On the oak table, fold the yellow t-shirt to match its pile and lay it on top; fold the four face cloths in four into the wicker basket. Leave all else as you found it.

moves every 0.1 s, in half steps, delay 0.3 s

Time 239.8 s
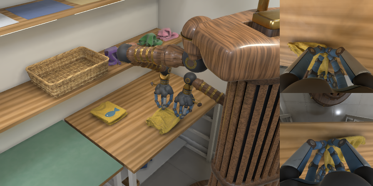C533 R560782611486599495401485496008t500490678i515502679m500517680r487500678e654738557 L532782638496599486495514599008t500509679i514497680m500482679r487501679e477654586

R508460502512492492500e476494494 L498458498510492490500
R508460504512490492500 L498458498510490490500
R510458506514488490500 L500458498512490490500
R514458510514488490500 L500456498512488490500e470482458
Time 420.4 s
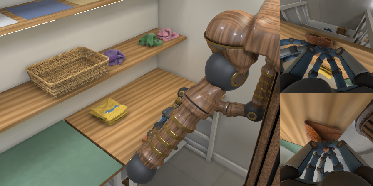C533 R527783568455585472532486406002t500494678i510505678m493515678r478498673e639709523 L517783547498584555513555417003t500509679i514498679m500486678r492498680e495686414

R506510498498500492500 L512510496502500506500
R504504500500500494500 L508506498
R502500500
hold
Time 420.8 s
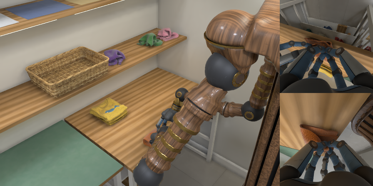C533 R528787567462588471530482406002t500494678i510505678m493515678r478498673e636708523 L520786546493581558510558419003t500509679i514498679m500486678r492498680e501689412

hold
Ri459496465m507458466
Rt500520484i470496475m507467475r522502487 Lt500491493i484502489m500513491r516502488
Rt500497496i495496492m507491492r507502499 Lt500504498i498502496m500500498r499502496
Rt500481501i516496500m507511500r494502505 Lt500516502i509502499m500491501r485502498
Rt500481501i520497502m507516501r492503506 Lt500516501i510501500m500488502r483502500
Rt500479502i521499504m506519503r492503504 Lt500513500i511501501m500488502r486501501
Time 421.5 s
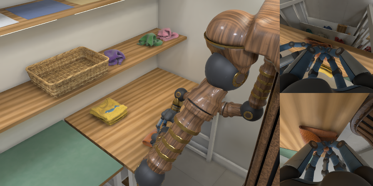C533 R529787567464588471530481406002t500493678i510504678m493515678r478498673e635708523 L520786546493581558509558419003t500509679i514498679m500486677r492498680e502690411

Rt500490501i511499502m501510502r496501502 Lt500504499i505500501m500495501
Rt500497501i503500501m500503501
Rt500501500r501500499 Lr501500500
Rt500504498i494500498m499494498r507500497 Lt500496498i495500498m500505498r506500498
